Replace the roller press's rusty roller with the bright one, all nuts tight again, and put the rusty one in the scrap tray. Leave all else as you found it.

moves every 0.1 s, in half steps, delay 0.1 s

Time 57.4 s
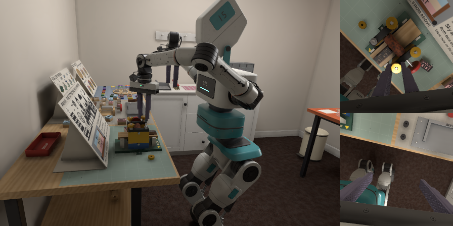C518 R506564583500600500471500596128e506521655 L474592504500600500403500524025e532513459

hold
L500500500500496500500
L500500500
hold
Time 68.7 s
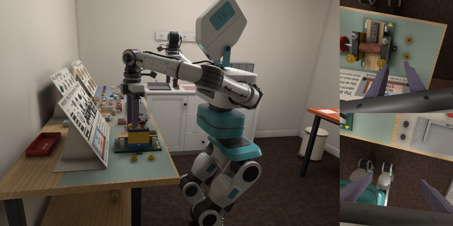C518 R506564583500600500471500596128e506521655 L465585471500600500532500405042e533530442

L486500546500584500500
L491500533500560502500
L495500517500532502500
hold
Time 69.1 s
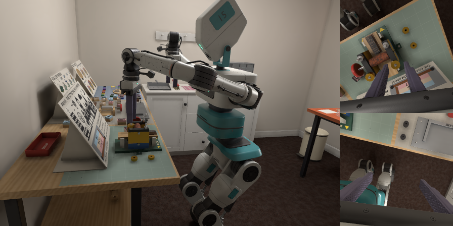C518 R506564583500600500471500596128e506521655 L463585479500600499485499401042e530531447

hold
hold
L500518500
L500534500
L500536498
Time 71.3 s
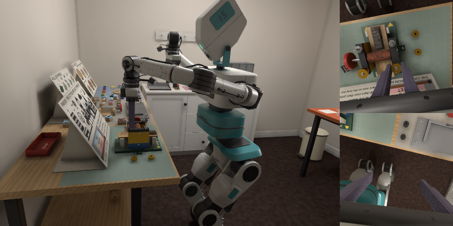C518 R506564583500600500471500596128e506521655 L463593479500600500534500406025e530533445

L500500500500384500500
L500500498500382500500e504486503
L500500498500382500500
L500500498500382500500e504488503
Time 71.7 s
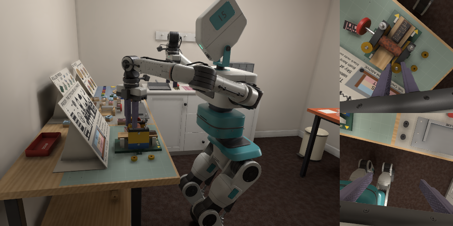C518 R506564583500600500471500596128e506521655 L463592479500600500590500457025e530531446

L500500498500382500500
L500500498500380500500e506486503
L500500498500380500500
L500500498500382500500e503484505
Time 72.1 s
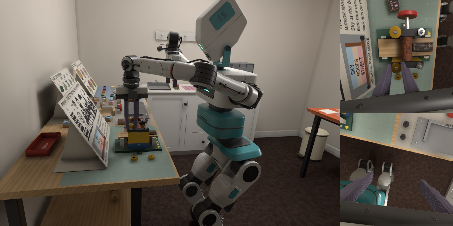C518 R506564583500600500471500596128e506521655 L463592479500600500590500544025e531528447

L500500498500382500500
L500500498500382500500e505482507
L500500498500382500500
L502500498500380500500
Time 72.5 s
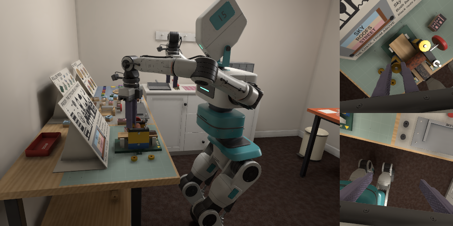C518 R506564583500600500471500596128e506521655 L463592479500600500511500599025e531524448

L502500500500380500500e505482509
L502500500500382500500
L502500500500382500500e504480511
L502500500500382500500
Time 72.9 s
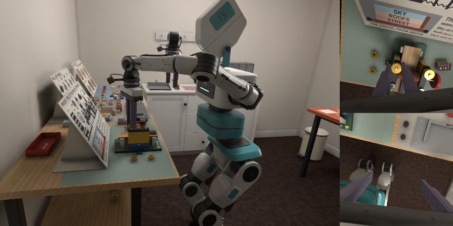C518 R506564583500600500471500596128e506521654 L463592479500600500437500578025e532522450

L502500500500382500500e504480513
L500500500500382500500
L500500500500382500500e502494502
L500500500500382500500
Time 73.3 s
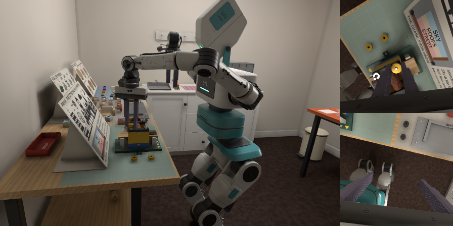C518 R506564583500600500471500596128e506521654 L463592479500600500400500499025e533518452

L500500500500382500500
L500500500500390500515e504482515
L500500500500430500500
hold
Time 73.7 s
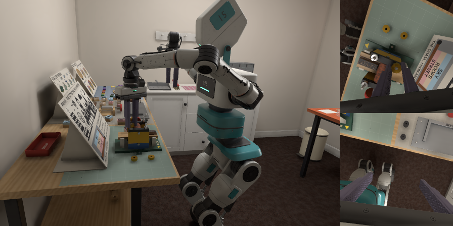C518 R506564583500600500471500596128e506521655 L463592479500600500435500424031e533515454

hold
L500500500500508500500
L500500500500550500500
L500500500500594500500e498516488
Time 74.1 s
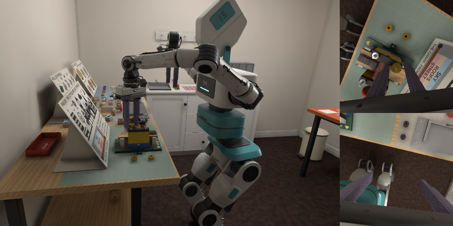C518 R506564583500600500471500596128e506521655 L463592479500600500425500434040e533516454

L500500500500614500500
L500500500500618500500e496518487
L500500500500620500500
L500500500500620500500e496518489
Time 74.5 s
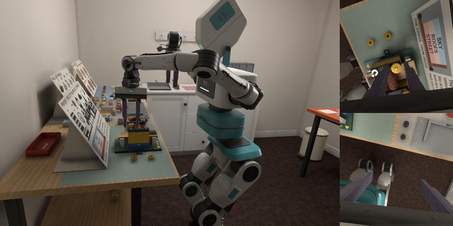C518 R506564583500600500471500596128e506521655 L463592479500600500401500517040e532520451

L500500500500618500500
L500500500500618500500e495516491
L500500500500618500500
L500500500500618500500e495514495
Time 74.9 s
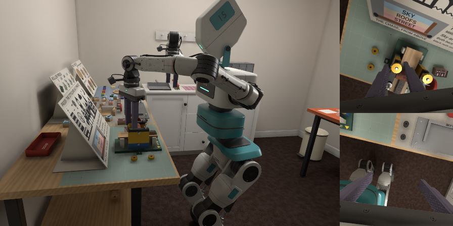C518 R506564583500600500471500596128e506521655 L463592479500600500442500582040e532523449

L500502500498618500500
L500500500500618500500
L500500500500618500500e497512495
L500500500500618500500
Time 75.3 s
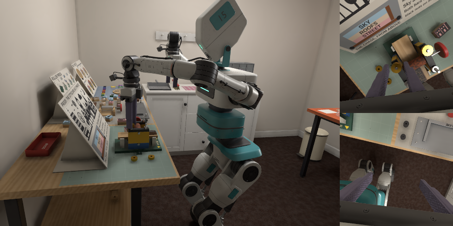C518 R506564583500600500471500596128e506521655 L463592479500600500538500592040e531527447

L500500500500618500500
L500500498500618500500e499510496
L500500500500618500500
L500500502500618502500
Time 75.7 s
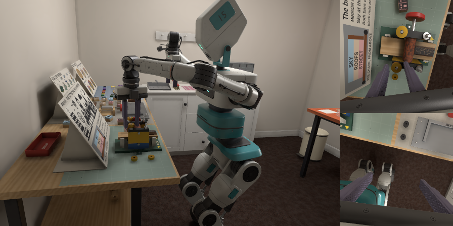C518 R506564583500600500471500596128e506521655 L463592479500600500596500527040e530530446

L500502500500618500500e498510498
L500500500500614500460
L500498502500592500500
L500500500500566500500
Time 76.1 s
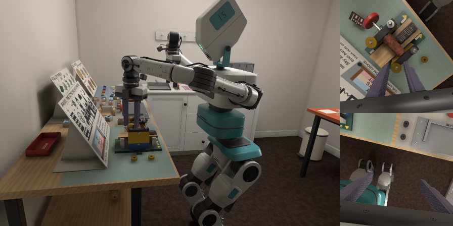C518 R506564583500600500471500596128e506521655 L463592479500600500586500449040e530533446

L500502500500536502500
hold
hold
hold
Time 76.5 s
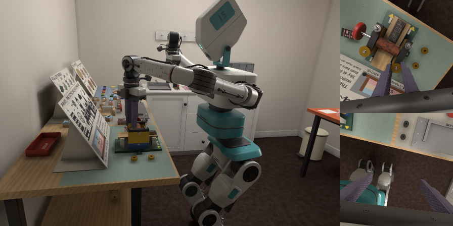C518 R506564583500600500471500596128e506521655 L463592479500600500577500436025e530533445

hold
L500500500500450500500e501488504
L500500500500400500500
L500500500500384500500
L500500500500382500500e501486504
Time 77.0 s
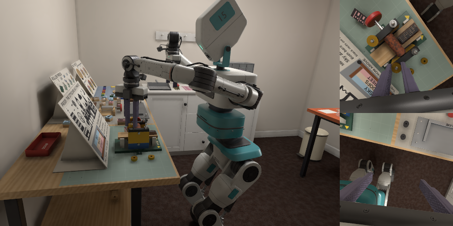C518 R506564583500600500471500596128e506521654 L463592479500600500599500489025e530532446

L500500500500382500500
L500500500500382500500e503486505
L500500500500380500500
L500500500500380500500e503486505
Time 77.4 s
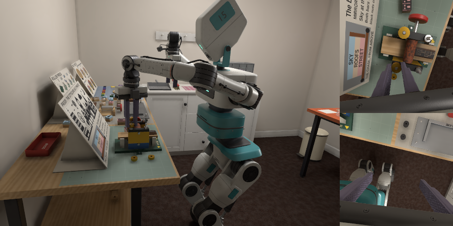C518 R506564583500600500471500596128e506521655 L463592479500600500578500563025e531529447

L500500500500382500500
L500500500500382500500e503484507
L500500500500382500500
L500500500500382500500e505484507
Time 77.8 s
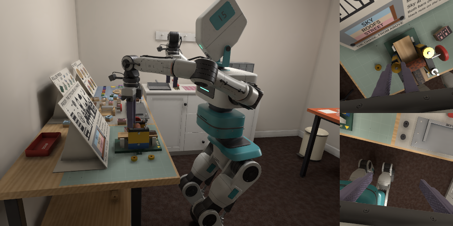C518 R506564583500600500471500596128e506521655 L463592479500600500488500599025e531525448

L500500500500382500500
L500500500500382500500e505482507
L500500500500382500500
L500500500500380500500e505482509
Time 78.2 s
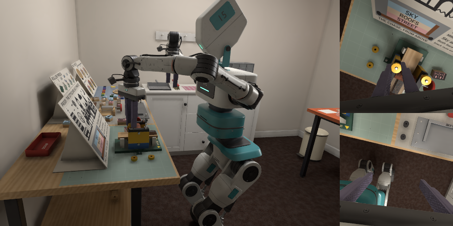C518 R506564583500600500471500596128e506521655 L463592479500600500421500562025e532522449

L500500500500380500500
L500500500500382500500e506480511
L500500500500382500500
L500500500500390500515
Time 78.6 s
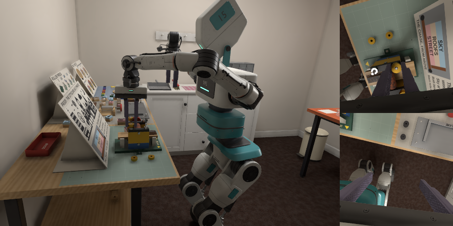C518 R506564583500600500471500596128e506521655 L463592479500600500406500466025e533518452

L500500500500432500500
L500500500500476500500
hold
L500500500500508500500e501494504
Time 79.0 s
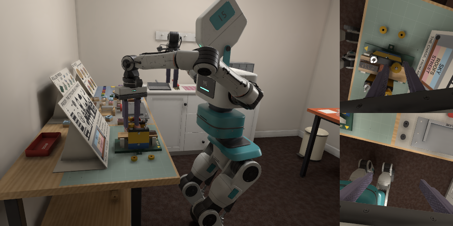C518 R506564583500600500471500596128e506521655 L463592479500600500421500439040e533517453

L500500500500550500500e500502498
L500500500500596500500
L500502498500616500500
L500500498500618500500e498516489
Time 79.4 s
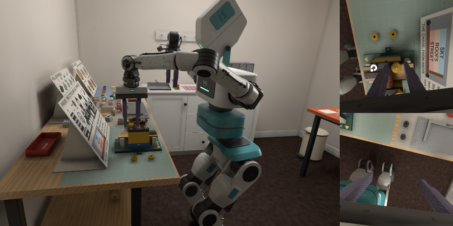C518 R506564583500600500471500596128e506520655 L463592479500600500402500483040e533518452

L500500500500618500500
L500500502500618500500
L500502500500618500500e497514491
L500500498500618500500
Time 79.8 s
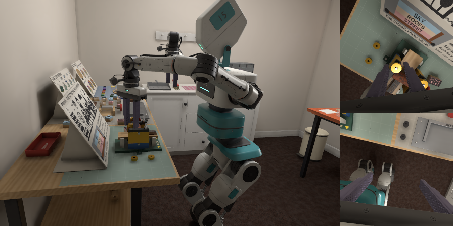C518 R506564583500600500471500596128e506520655 L463592479500600500433500574040e532523449

L500500500500618500500
L500500500500618500500e499514494
L500500500500618500500
L500498500500618500500
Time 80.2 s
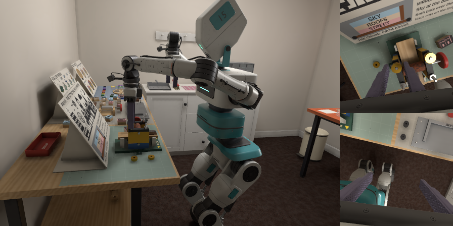C518 R506564583500600500471500596128e506521655 L463592479500600500516500599040e531526447

L500500500500618500500e497512495
L500502498500618500500
L500500500500618500500e501510496
L500502500500618500500
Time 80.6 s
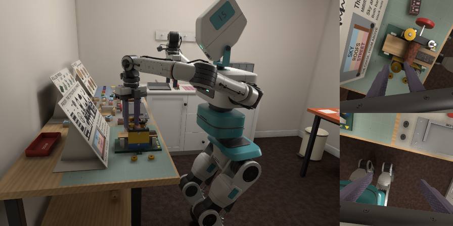C518 R506564583500600500471500596128e506520655 L463592479500600500581499558040e531529446

L500498500500618502500e499510496
L500500500500618502500
L500500500500618500500e496510499
L500500500500618500500
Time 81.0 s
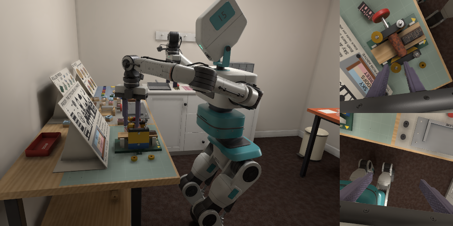C518 R506564583500600500471500596128e506521655 L463592479500600500593500462040e530532446

L500500500500618500500e496508499
L500502500500620500500
L498500502500620500500e498508500
L500500500500610500460
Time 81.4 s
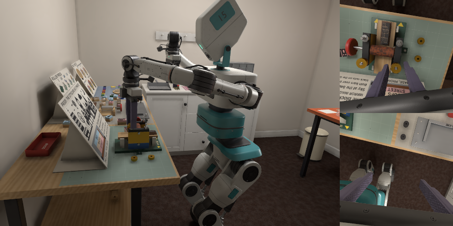C518 R506564583500600500471500596128e506521655 L463592479500600500528500404040e529534445

L500500500500572500500
L500500500500530500500
L500500500500508500500
hold
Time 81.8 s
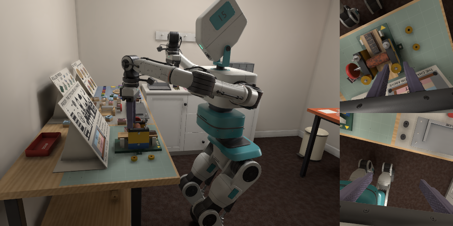C518 R506564583500600500471500596128e506520655 L463592479500600500494500400028e529535445

hold
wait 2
L500500500500450500500e502490502
L500500500500400500500
L500500500500384500500
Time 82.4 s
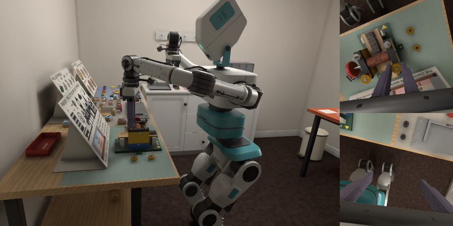C518 R506564583500600500471500596128e506521655 L463592479500600500509500400025e529534445

L500500500500382500500e504488501
L500500498500382500500
L500500498500382500500
L500500498500380500500e504488503
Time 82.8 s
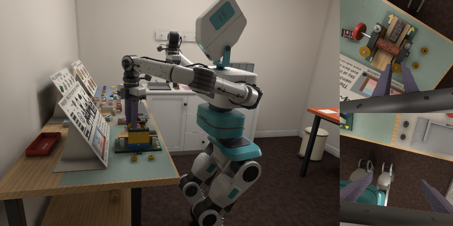C518 R506564583500600500471500596128e506520655 L463592479500600500589500454025e530532445

L500500498500380500500
L500500498500382500500e504486503
L500500498500382500500
L500500498500382500500e499486506
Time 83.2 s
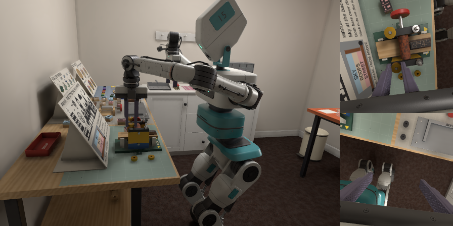C518 R506564583500600500471500596128e506521655 L463592479500600500591500541025e531529446

L500500498500382500500
L500500498500382500500e503484507
L500500498500380500500
L500500500500380500500
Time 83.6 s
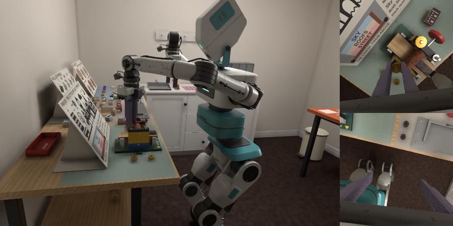C518 R506564583500600500471500596128e506521655 L463592479500600500536500593025e531527447

L500500500500382498500e503484509
L500500500500382500500
L500500500500382500500e505482507
L500500500500382500500
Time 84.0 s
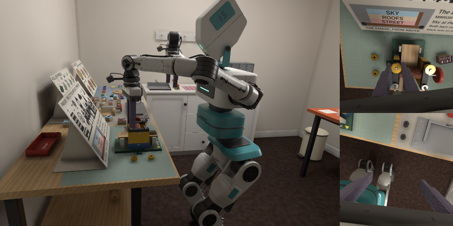C518 R506564583500600500471500596128e506520654 L463592479500600500449500586025e532524449

L500500500500382500500e505482509
L500500500500382500500
L500500500500382500500e504480513
L500500500500380500500
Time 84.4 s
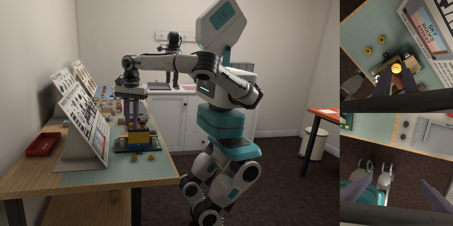C518 R506564583500600500471500596128e506520655 L463592479500600500401500514025e532520451

L500500500500390500515
L500500500500432500500
L500500500500476500500e503492507
hold
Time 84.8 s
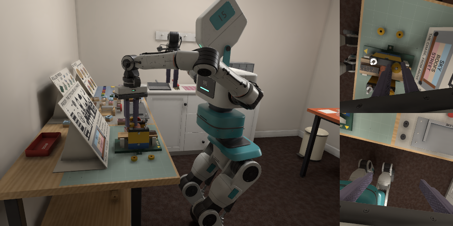C518 R506564583500600500471500596128e506521655 L463592479500600500418500443029e533517453

L500500500500508500500
L500500500500550500500
L500500500500596500500
L500500500500616500500e498516488
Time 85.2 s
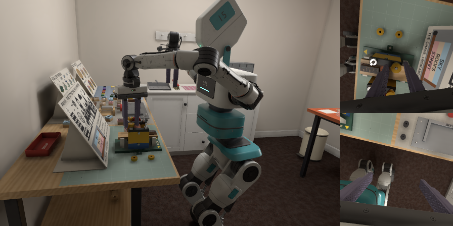C518 R506564583500600500471500596128e506521655 L463592479500600500406500465040e533519452

L500500500500618500500
L500500500500618500500e497514491
L500502500500618500500
L500500500500618500500
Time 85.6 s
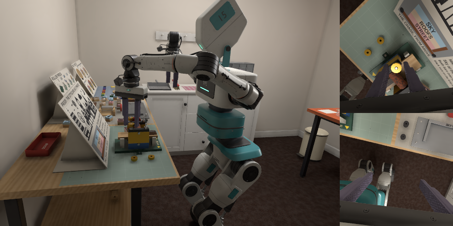C518 R506564583500600500471500596128e506521655 L463592479500600500409500541040e532521450

L500500500500618500500e495516493
L500500498500618500500
L500500500500618500500e497512495
L500502500500618500500
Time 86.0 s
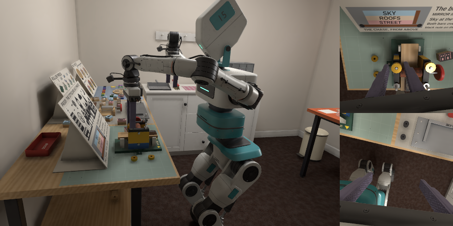C518 R506564583500600500471500596128e506521655 L463592479500600500486500599040e531526448

L500500500500618500500
L500500500500618500500e496512497
L500500500500618502500
L500500500500618502500
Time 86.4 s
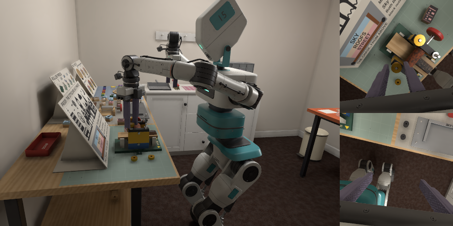C518 R506564583500600500471500596128e506521655 L463592479500600500569500572040e531529446

L500500498498618500500e498510498
L500500500498618500500
L500500502500618500500e498506500
L500500500500618500500
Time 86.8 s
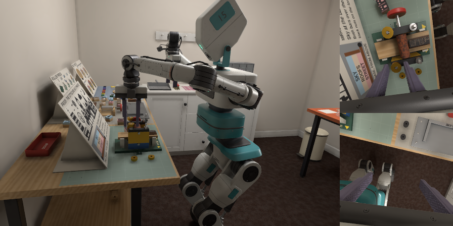C518 R506564583500600500471500596128e506521655 L463592479500600500600500491040e530531446

L500500500500614500460
L500502500500594500500
L500500500500566500500e500504498
L500498500500534500500
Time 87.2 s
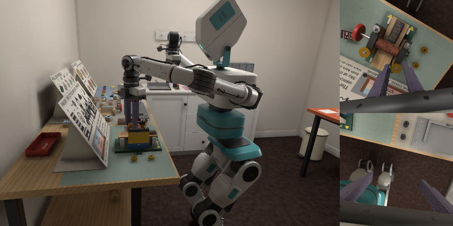C518 R506564583500600500471500596128e506521655 L463592479500600500566500425026e529534445

hold
hold
L500498500500500500500
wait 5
L500496500
hold
hold
L500496500500450500500
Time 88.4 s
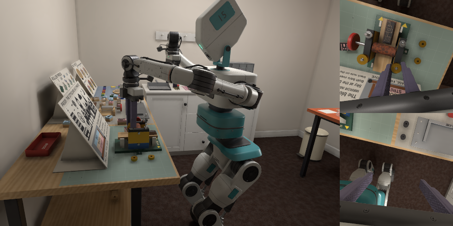C518 R506564583500600500471500596128e506521655 L463592479500600500558500419026e529534445

L500496500500400500500e504486503
L500496500500384500500
L500496500500382500500
L500496500500382500500e506484503
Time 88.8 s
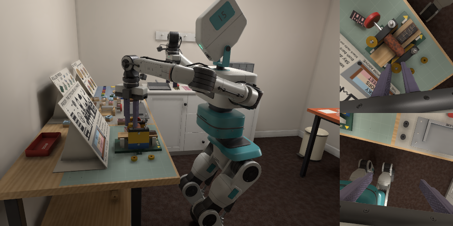C518 R506564583500600500471500596128e506521655 L463592479500600500597500476026e530532446

L500496500500382500500
L500496500498382500500
L500496500500380500500e503484505
L500496500500380500500
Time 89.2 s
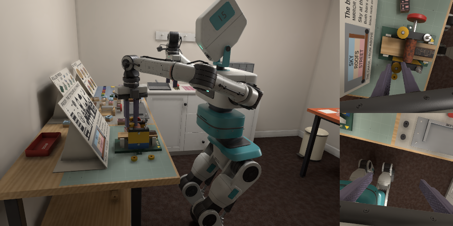C518 R506564583500600500471500596128e506521655 L463592479500600500580500561026e530530446

L500496500500382500500
L500496500500382500500e503482507
L500496500500382500500
L500496500500382500500e505482509
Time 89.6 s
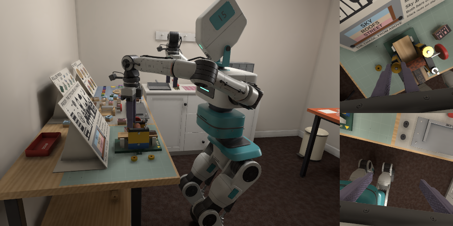C518 R506564583500600500471500596128e506520655 L463592479500600500502500600026e531526447

L500496500500382500500
L500496500500380500500
L500496500500380500500e505480509
L500496500500382500500
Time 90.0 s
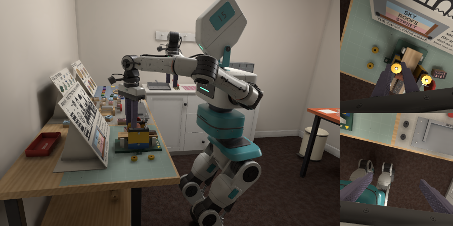C518 R506564583500600500471500596128e506521654 L463592479500600500416500554026e532522449

L500496500500382500500e504480511
L500496500500382500500
L500496500500390500514e504480513
L500496500500432500500
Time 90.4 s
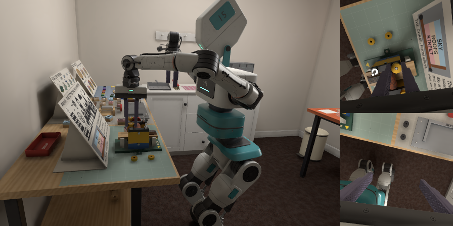C518 R506564583500600500471500596128e506521655 L463592479500600500402500480026e533519451

L500496500500476500500
hold
hold
hold
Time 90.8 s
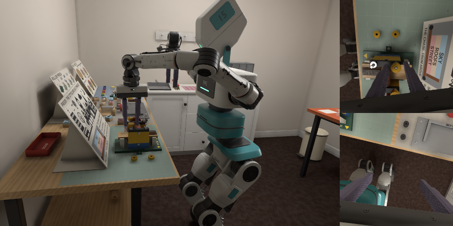C518 R506564583500600500471500596128e506520655 L463591479500600500408500461040e533517452

L502502500500508500500
L502502500500550500500
L500502500500594500500e497516491
L500502498500614500500
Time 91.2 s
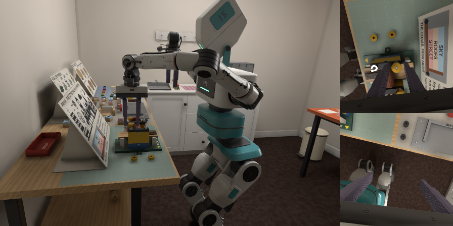C518 R506564583500600500471500596128e506521655 L463591479500600500401500486040e533518451

L500500500500618500500e493518491
L500500500500618500500
L500500500498618500500e495516493
L500500500498620500500
